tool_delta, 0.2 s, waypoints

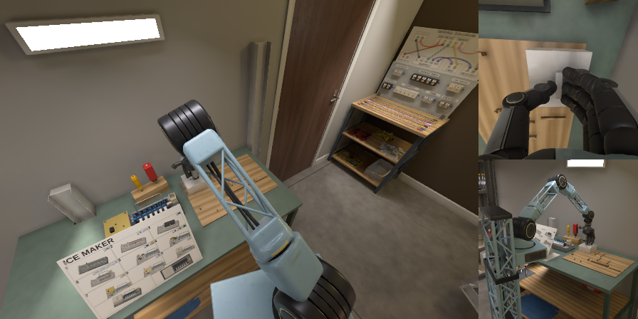R -279 837 742, -3 100 5, -52 -6 85, 8, tips 0 -15 174, 30 16 178, 0 16 177, -30 16 178. Base. Camera 928, 0 69 73, 100 0 0

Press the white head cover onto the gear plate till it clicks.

R500501493500500500492t500527485i500483493m500484494r500484493 B500500500
